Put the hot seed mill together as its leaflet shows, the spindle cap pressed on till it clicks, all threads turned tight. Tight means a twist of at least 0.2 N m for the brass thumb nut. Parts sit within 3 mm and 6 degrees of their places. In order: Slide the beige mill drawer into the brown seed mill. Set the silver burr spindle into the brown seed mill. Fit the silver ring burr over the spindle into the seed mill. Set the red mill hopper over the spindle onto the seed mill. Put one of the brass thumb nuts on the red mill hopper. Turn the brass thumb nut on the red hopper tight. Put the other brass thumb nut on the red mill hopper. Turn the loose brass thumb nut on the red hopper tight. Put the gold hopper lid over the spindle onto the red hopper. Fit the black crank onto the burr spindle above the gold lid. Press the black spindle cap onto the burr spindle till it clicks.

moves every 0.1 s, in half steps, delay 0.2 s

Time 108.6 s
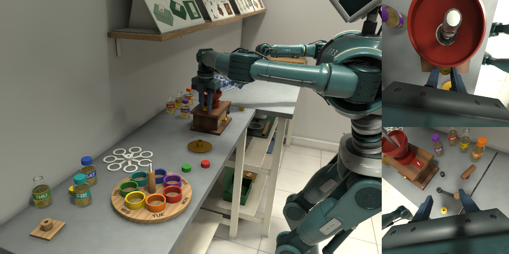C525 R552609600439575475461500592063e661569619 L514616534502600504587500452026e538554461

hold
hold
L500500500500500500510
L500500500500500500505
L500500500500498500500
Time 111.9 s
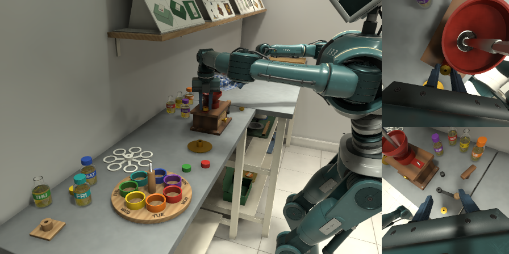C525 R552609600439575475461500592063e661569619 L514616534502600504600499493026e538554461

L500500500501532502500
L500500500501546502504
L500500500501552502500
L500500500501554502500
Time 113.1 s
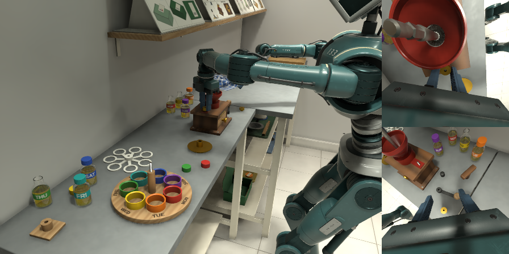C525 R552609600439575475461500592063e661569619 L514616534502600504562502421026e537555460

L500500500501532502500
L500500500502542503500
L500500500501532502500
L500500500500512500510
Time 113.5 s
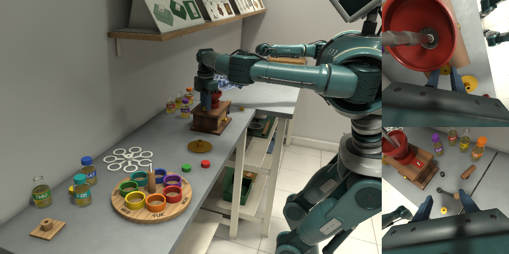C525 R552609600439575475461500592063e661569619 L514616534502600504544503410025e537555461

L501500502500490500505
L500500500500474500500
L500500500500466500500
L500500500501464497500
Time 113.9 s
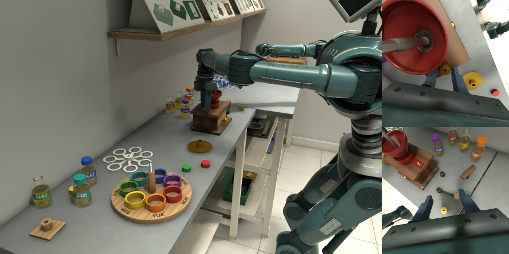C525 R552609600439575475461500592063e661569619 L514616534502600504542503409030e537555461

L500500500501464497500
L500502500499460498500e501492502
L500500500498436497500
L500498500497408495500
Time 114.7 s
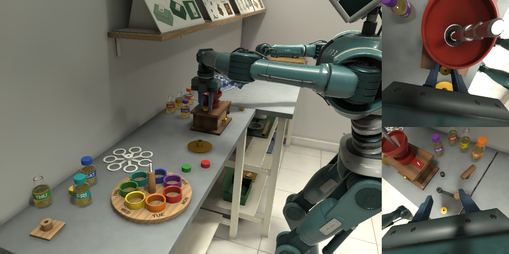C525 R552609600439575475461500592063e661569619 L514616534502600504599499484030e538553461

L500500500498432497500
L500500500500478500490
L500500500501518502500
L499500498501542502500
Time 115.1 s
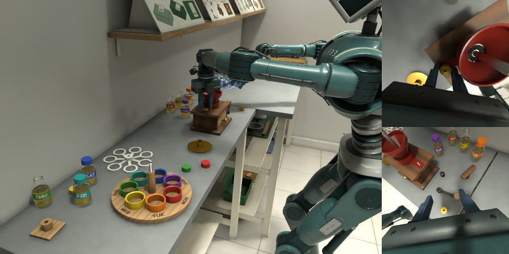C525 R552609600439575475461500592063e661569619 L514616534502600504590496543030e538553461

L500500500501554502500
L500500500501556502500
L500500500501542502492
L500500500501528502500
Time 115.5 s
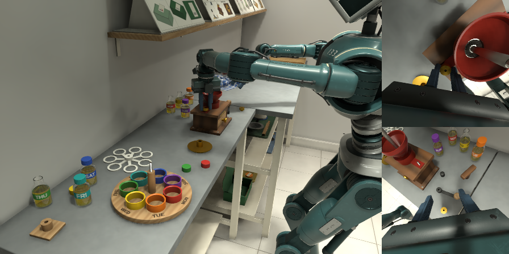C525 R552609600439575475461500592063e661569619 L514616534502600505599497514026e538554461

L500500500500522500500
L500500500500520500500
L500500500500518500500
L500500500501520502500
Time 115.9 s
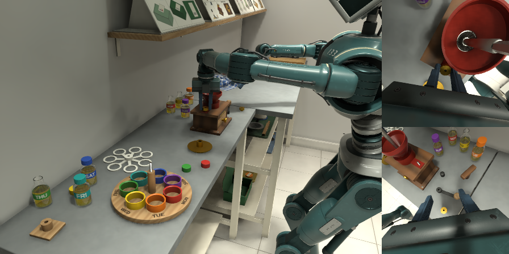C525 R552609600439575475461500592063e661569619 L514616534502600504600498493026e538554461

L500500500501532502500
L500500500501546502500
L500500500501552502504
L500500500501554502500
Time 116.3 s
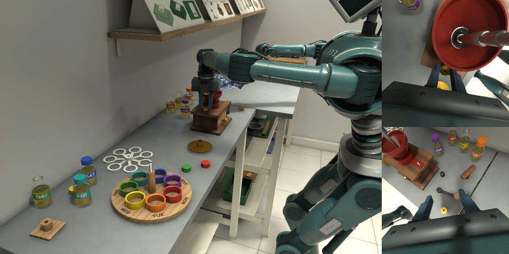C525 R552609600439575475461500592063e661569619 L514616534502600505596499472025e537554460

L500500500500558504500
L500500500500556504500
L500500500501542502500
L500500500501528502500
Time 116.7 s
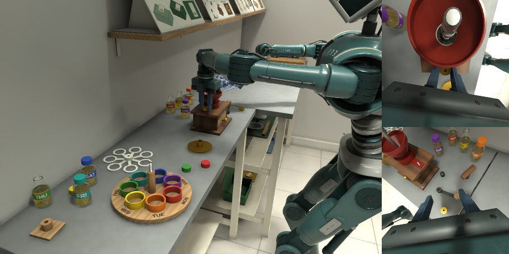C525 R552609600439575475461500592063e661569619 L514616534502600504577501436026e537555461

L500500500501520502500
L500500500501518502500
L500500500500518500500
L500500500500520500500
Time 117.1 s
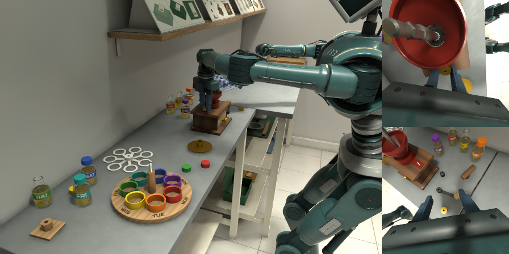C525 R552609600439575475461500592063e661569619 L514616534502600504562502422026e537555460

L500500500501532502500
L500500500502544503500
L500500500501532502500
hold
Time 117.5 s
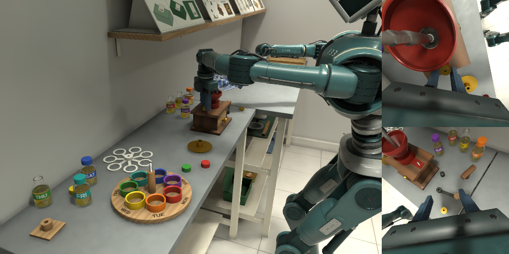C525 R552609600439575475461500592063e661569619 L514616534502600504544503410025e537555461

L500500500501504502500
hold
hold
L500500500501456497510
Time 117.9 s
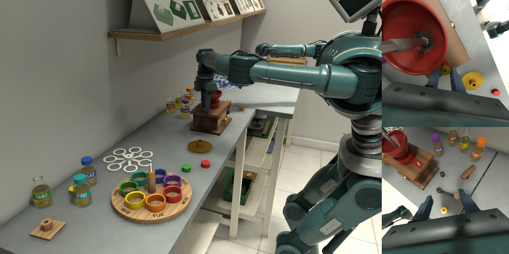C525 R552609600439575475461500592063e661569619 L514616534502600504536503407025e537555461

L500500500500410496505e499490503
L497500499498392497500
L500500500498392497500
L501500502499392494500
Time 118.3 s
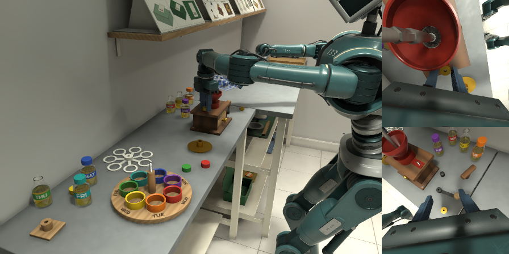C525 R552609600439575475461500592063e661569619 L514616534502600504572501431030e538554461

L500500500499390494500
L500500500497390495500
L500500500498398497500
L500500500499436498500
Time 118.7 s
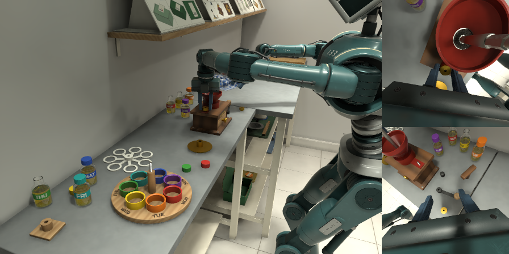C525 R552609600439575475461500592063e661569619 L514616534502600504600498507030e538553461

L500500500499482498490
L500500500500520500500
L500500500501544502500
L500500500502554503500
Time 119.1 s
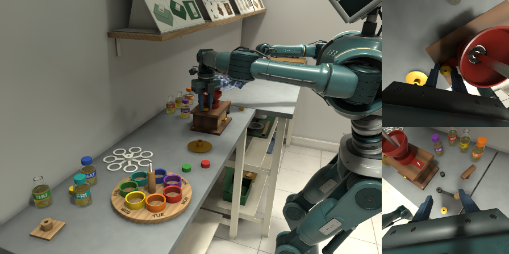C525 R552609600439575475461500592063e661569619 L514616534502600504591497541025e538553461

L500500500502558503493
L500500500501558502500
L500500500501556502500
L500500500501556502500
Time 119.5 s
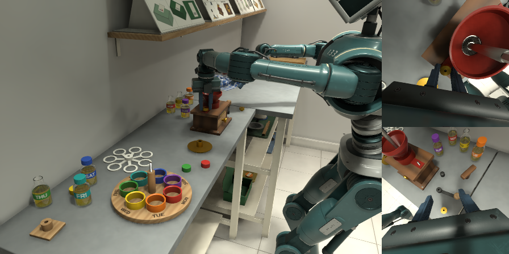C525 R552609600439575475461500592063e661569619 L514616534501600504600499503026e538554461

L500500500501556502500
L500500500501554502500
L500500500502554503500
L500500500502556503500
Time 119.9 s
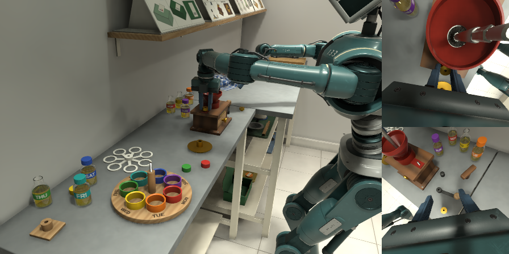C525 R552609600439575475461500592063e661569619 L514616534502600504592500462025e538554461

L499500498501556502500
L500500500499558503500
L500500500500558504500
L500500500502556503500
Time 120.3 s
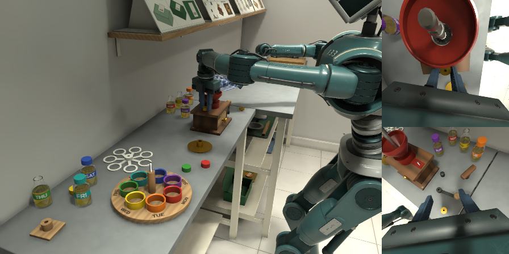C525 R552609600439575475461500592063e661569619 L514616534503600504569501428026e538555461

L500500500502550503500
L500500500501530502500
L500500500500504500510
L500500500499458498505
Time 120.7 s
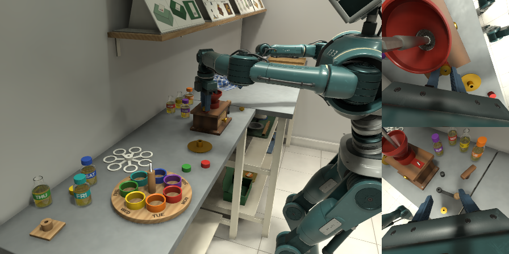C525 R552609600439575475461500592063e661569619 L514616534502600504538503407025e537555461

L500500500500414496500e500490496
L500500500500396496500
L500500500498392497500
L500500500497390495500
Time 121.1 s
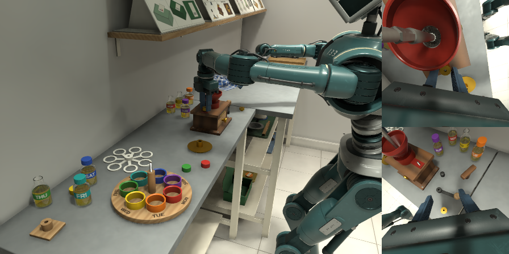C525 R552609600439575475461500592063e661568619 L514616534502600505572502431030e537554460

L500500500499390494500
L500500500499392494500
L500500500498398497500
L500500500499436498500
